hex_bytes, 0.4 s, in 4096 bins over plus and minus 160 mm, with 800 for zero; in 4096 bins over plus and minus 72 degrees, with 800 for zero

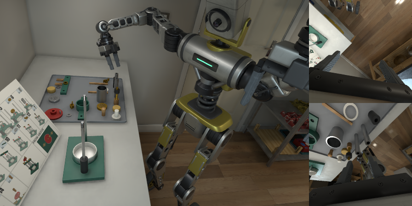R -132 542 1068, 39 89 -23, 51 0 86, 44. L 262 204 302, 0 100 0, 68 0 -73, 110. Base. Camera 739, 10 57 81, 99 -17 0

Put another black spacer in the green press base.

AB6B088ED8FD6A49709A0800800800800800800000800800800
